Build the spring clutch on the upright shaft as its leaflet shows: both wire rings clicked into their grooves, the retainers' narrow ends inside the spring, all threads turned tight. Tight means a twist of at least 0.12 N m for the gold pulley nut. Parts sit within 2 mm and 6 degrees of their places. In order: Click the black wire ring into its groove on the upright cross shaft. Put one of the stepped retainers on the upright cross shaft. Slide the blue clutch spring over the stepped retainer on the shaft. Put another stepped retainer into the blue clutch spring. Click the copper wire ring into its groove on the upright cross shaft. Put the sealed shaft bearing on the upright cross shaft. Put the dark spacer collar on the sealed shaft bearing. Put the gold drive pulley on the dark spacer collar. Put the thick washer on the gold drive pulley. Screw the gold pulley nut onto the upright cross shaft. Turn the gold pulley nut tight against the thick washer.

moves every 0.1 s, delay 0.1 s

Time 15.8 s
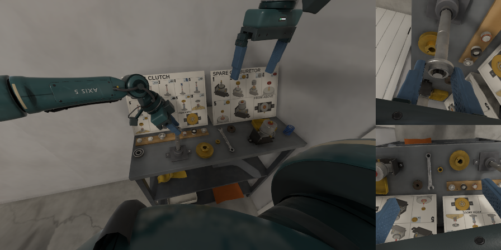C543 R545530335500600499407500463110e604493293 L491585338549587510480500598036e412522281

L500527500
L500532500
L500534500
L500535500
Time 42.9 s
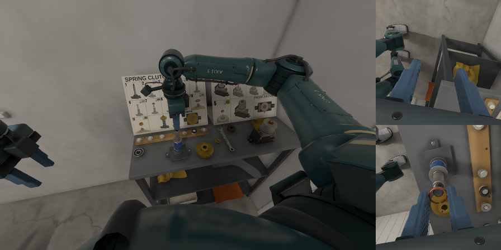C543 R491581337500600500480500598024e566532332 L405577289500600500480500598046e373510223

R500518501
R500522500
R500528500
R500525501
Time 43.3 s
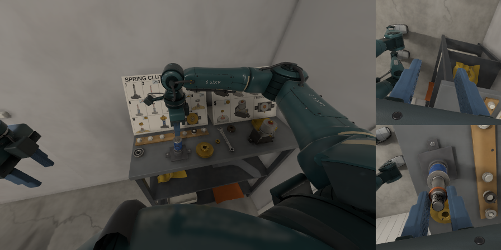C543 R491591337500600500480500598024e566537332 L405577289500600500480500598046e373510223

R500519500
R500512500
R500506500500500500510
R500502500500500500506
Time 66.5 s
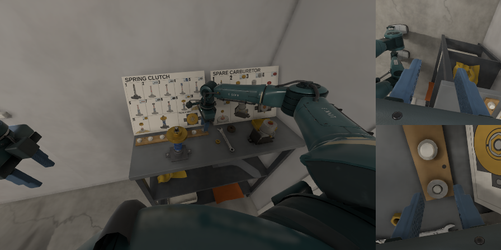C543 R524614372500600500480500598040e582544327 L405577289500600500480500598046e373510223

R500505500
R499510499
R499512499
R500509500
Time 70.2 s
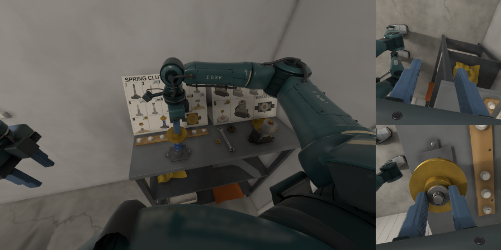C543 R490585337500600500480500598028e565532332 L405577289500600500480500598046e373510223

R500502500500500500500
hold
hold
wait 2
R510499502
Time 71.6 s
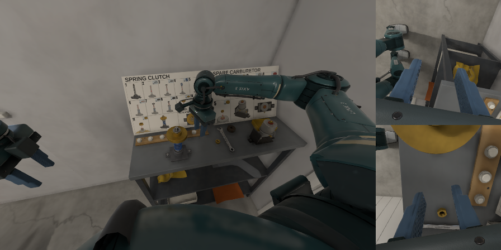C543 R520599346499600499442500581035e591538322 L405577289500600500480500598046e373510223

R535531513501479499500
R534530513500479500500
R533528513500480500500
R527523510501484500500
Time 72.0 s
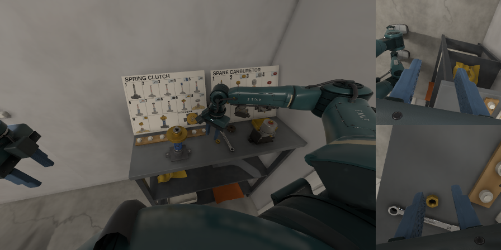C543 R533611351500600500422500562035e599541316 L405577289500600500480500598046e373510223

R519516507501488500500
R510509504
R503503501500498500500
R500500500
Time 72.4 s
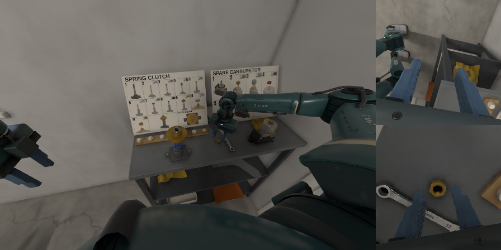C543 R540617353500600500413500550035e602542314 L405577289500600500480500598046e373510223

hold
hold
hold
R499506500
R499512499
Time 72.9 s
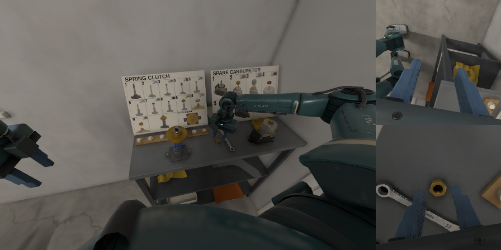C543 R540617353500600500413499550035e601543315 L405577289500600500480500598046e373510223

R500513499
R501510500
R500506500
R500502500500499500500
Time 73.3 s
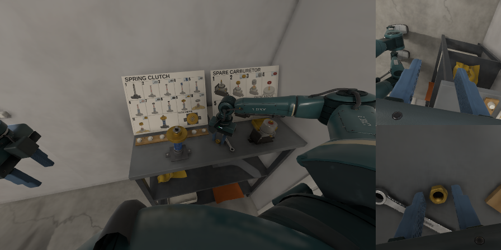C543 R540622353500600500413500550035e601544315 L405577289500600500480500598046e373510223

hold
R500500500500500500477
hold
hold
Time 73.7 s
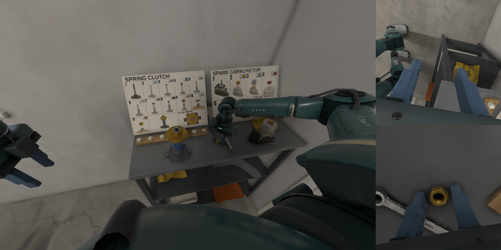C543 R540622353500600500413500549022e601544315 L405577289500600500480500598046e373510223

hold
hold
hold
R499489500500497500500
R498476499500492500500
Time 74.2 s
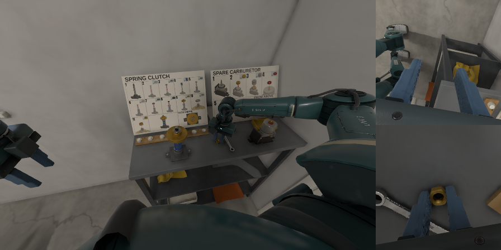C543 R540621353500600500412500548021e601544315 L405577289500600500480500598046e373510223

R493465498500482499500
R487459496500472499500
R479458493500467500500
R474461490500466500500e487486511
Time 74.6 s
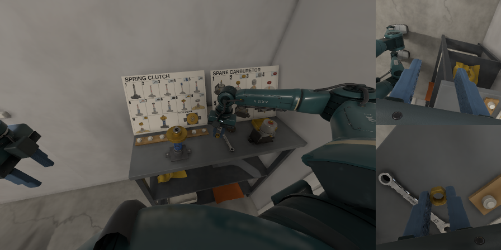C543 R536606352500600500402500518021e600539316 L405577289500600500480500598046e373510223

R470463490500466499500
R468466489500466499500
R466468488500467500500
R464470488500467500500
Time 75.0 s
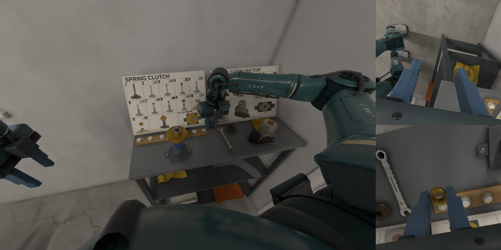C543 R522590347500600500406501467021e591534322 L405577289500600500480500598046e373510223

R462473487500466500500
R460477486499466500500
R458483486500467500500e462490514
R457490486500468500500e461492512
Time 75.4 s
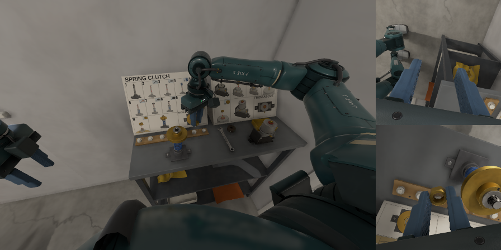C543 R505579342500600500435500424021e576529329 L405577289500600500480500598046e373510223

R464497488500473500500e468494508
R474502491500480501500e476499505
R486502495500490501500
hold
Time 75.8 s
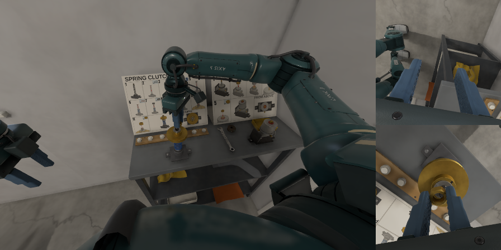C543 R491578337500600500466500406021e565528332 L405577289500600500480500598046e373510223

R500500500500500500500
hold
R500501500
R500504500
R499508500
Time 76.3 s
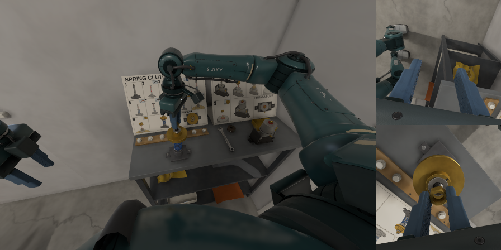C543 R490579337500600500466500406021e565528332 L405577289500600500480500598046e373510223

R499509500
R500508500
hold
R499502501
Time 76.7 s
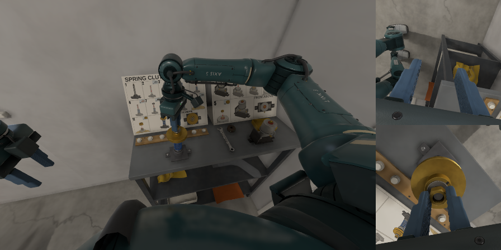C543 R490581337500600500466500406021e565530332 L405577289500600500480500598046e373510223

hold
hold
R499502501500524500500
R499503501500548500500
R499503501500556501500
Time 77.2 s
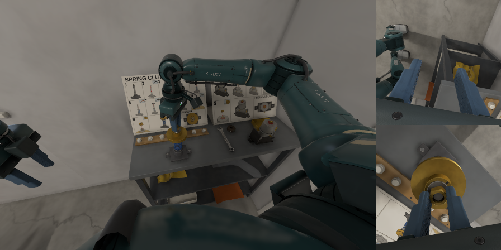C543 R490581337500600500436500423021e565530332 L405577289500600500480500598046e373510223

R499503501500557501500
R499503501499557500500e499497500
R499503501499557500500
R499503501500557501500
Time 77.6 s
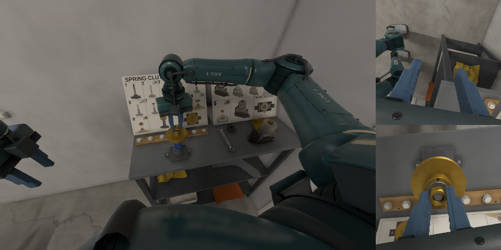C543 R490582337501600500400501498021e565529332 L405577289500600500480500598046e373511223

R499503501500557501500
R499503501500558500500e501495499
R499503501500558500500
R499503500500557501500
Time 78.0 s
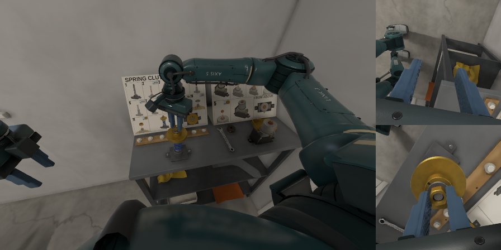C543 R490581337501600500426500567021e565526332 L405576289500600500480500598046e373510223

R499503500500557501500
R499503500499557501500
R499503501499558501500
R499503501499558500500e498496500
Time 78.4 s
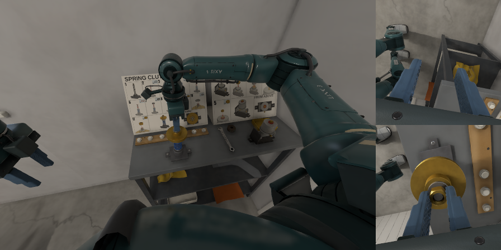C543 R490581337500600500513500599021e565526331 L405576289500600500480500598046e373510223

R499503500499557500500
R499503500500557500500
R499502500500557500500
R499502500499557501500e500495499
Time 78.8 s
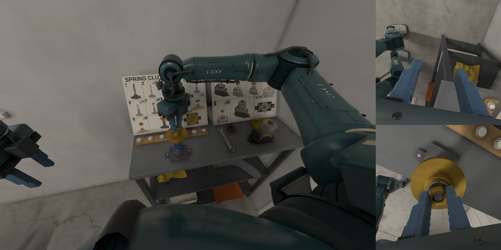C543 R490581337501600500577499564021e565525331 L405577289500600500480500598046e373510223

R499503500499557501500
R499502500499558500500
R499502500499558500500
R499502500500557501500
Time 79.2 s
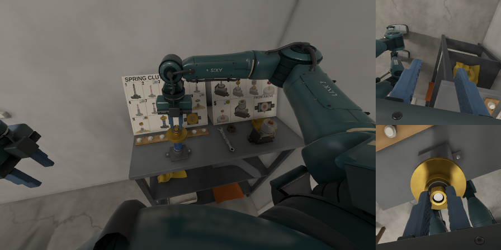C543 R490581337501600500598499482021e565522331 L405577289500600500480500598046e373510223

R499502500500557501500
R499502500499557501500e499494499
R499502500499555501500
R499502500499542501500
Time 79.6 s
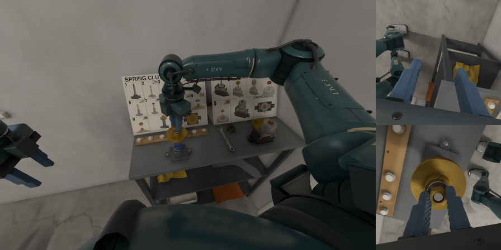C543 R490582337500600500552500414021e565520331 L405577289500600500480500598046e373510223

R499502500499527500512
R499502500500514500500
hold
hold
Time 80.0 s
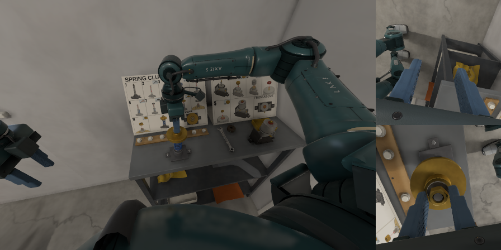C543 R490582337501600500519500402033e565520330 L405577289500600500480500598046e373510223

R500500500
hold
hold
R500499500500476500500
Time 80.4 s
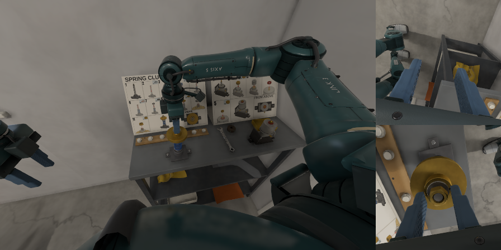C543 R490582337500600500524500403033e565520330 L405577289500600500480500598046e373510223

R500499500500451500500
R500500501500443500500
R500500500500442500500
R500500500501442500500e501502500
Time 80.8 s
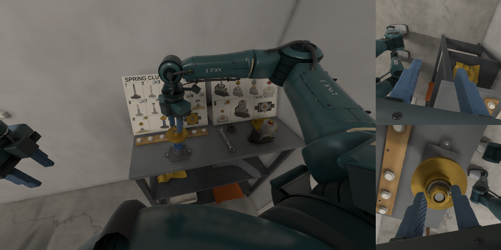C543 R490582337500600500584500445033e565523331 L405577289500600500480500598046e373510223

R500500500501442500500
R500500500500442500500
R500500500500442500500
R500500500500442500500
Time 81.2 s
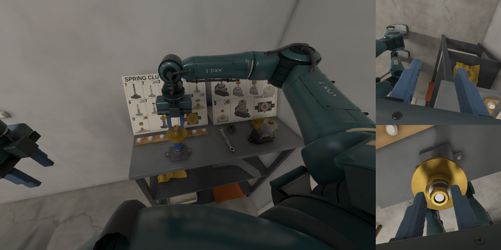C543 R490581337500600500592500540033e565524331 L405576289500600500480500598046e373510223

R500500500501442500500e501500500
R500500500501442500500
R500500500500442500500
R500501500500442500500
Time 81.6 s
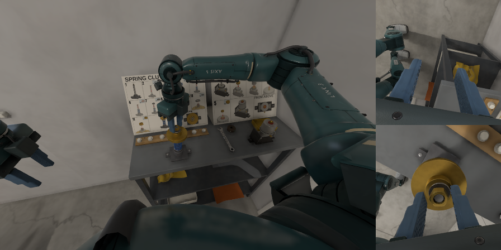C543 R490582337500600500537500593033e565525331 L405577289500600500480500598046e373510223

R500500501500442500500
R500500500500442500500
R500500500501442500500e501501500
R500500500501442500500
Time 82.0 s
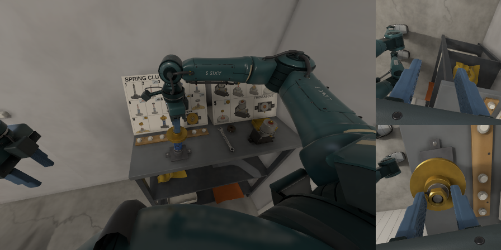C543 R490582337500600500443500582033e565527332 L405577289500600500480500598046e373510223

R500500500500442500500
R500500500500442500500
R500500500500442500500
R500500500500442500500e500500500
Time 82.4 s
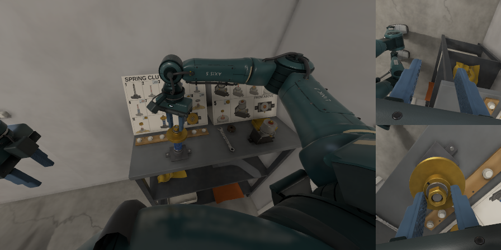C543 R490582337500600500402500519033e565529332 L405577289500600500480500598046e373510223

R500500500501442500500
R500500500501442500500
R500500500500446500479
R500500500500466500500
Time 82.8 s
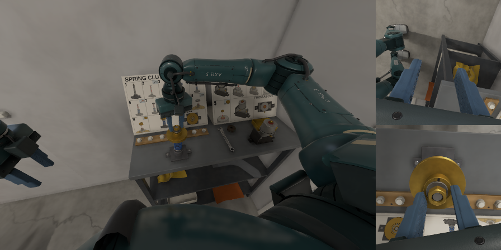C543 R490582337500600500422500438032e565530332 L405577289500600500480500598046e373510223

R500500500500488500500
hold
R500500500500504500500
R500500500500524500500
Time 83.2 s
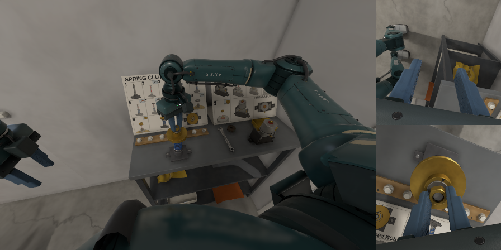C543 R490582337500600500427500431021e565530332 L405577289500600500480500598046e373510223

R500500500500546500500
R500500499499555500500e499496500
R500500499499556500500
R499500499499556500500
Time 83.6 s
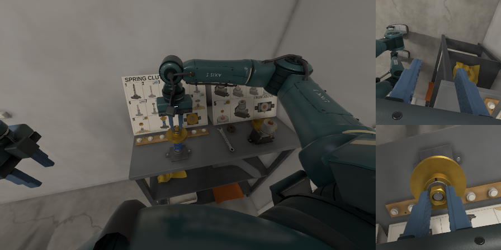C543 R490583337500600500400500501021e565530332 L405577289500600500480500598046e373511223

R499500499499556500500e501495499
R499500499499557501500
R498500499499557501500
R498500499499556501500
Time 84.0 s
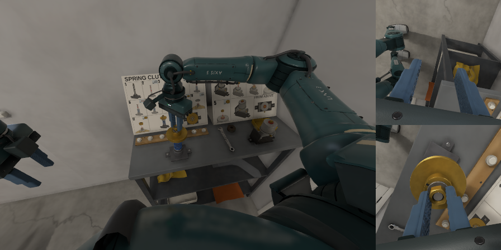C543 R491581337501600500444500583021e565527331 L405576289500600500480500598046e373510223

R498500500500556501500
R498500500500557501500
R497500500499557501500e498496500
R497500500499556501500
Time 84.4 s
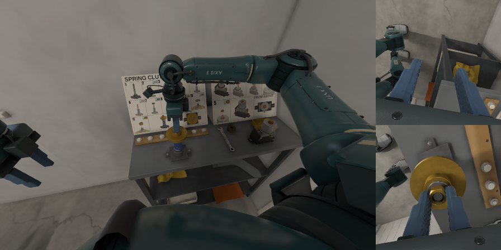C543 R491582337501600500526500597021e565526331 L405577289500600500480500598046e373511223

R497500501500556501500
R497500501500557501500
R498500501500557501500e500494499
R498500501500557501500
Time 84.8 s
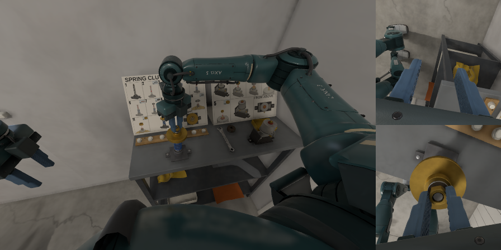C543 R491582337501600500590499543021e565525331 L405577289500600500480500598046e373510223

R498500502500557501500
R498500502500556501500
R498500502500556501500
R499500502500557501500e500495499
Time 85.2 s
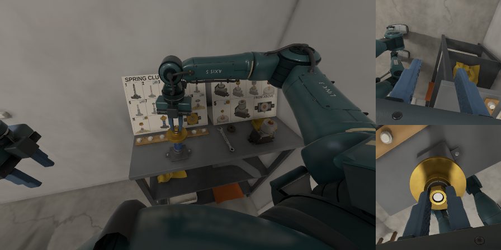C543 R490582337501600500592499460021e565523331 L405577289500600500480500598046e373510223

R499500502500557501500
R499500502500557500500
R500500501500554500500
R500500501500541501500e500495499
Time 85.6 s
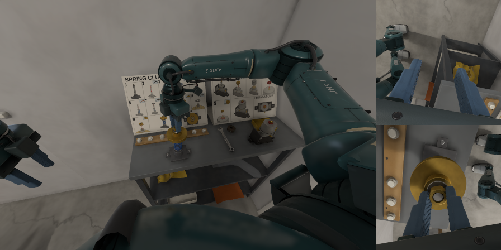C543 R490582337500600500541500409021e565521331 L405577289500600500480500598046e373510223

R500500501500527500512
R500500501500514500500
hold
hold
